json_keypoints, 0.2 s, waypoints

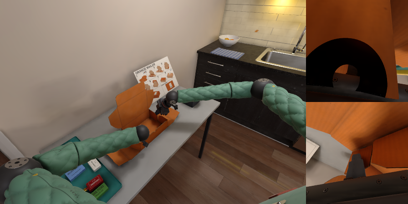R 909 -16 55, 40 40 -82, -92 19 -35, 0. L 805 233 39, 65 26 -71, -37 93 0, 2. Base. Camera 130 330 816, 73 -31 -61, -41 -91 -4
{"right": {"points": [860.7, -64.0, 153.8, 917.9, -17.9, 58.3, 899.5, -14.1, 51.3]}, "left": {"points": [726.9, 202.5, 125.2, 800.9, 243.6, 39.4, 809.1, 223.0, 39.5]}, "base": [0.0, 0.0, 0.000]}

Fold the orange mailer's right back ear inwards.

{"right": {"points": [840.3, -23.6, 156.3, 905.3, 1.3, 58.1, 888.4, 9.6, 51.1]}, "left": {"points": [728.6, 204.1, 119.0, 802.2, 244.8, 32.9, 809.7, 226.3, 32.9]}}
